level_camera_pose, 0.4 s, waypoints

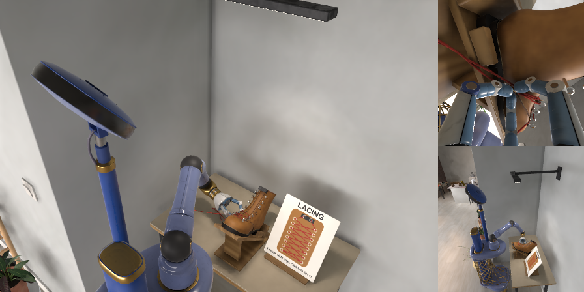R 118 1236 1179, 67 25 -70, 20 -97 -15, 7, tips 0 -6 129, 13 7 133, -12 7 133. Base. Camera 2174, 1 57 82, 100 -2 0
R529809545567525430520403485007t500500500i500500500m500500500 B500500500

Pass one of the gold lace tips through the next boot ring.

R529808546569508428506400495018t500490504i502501500m498501500
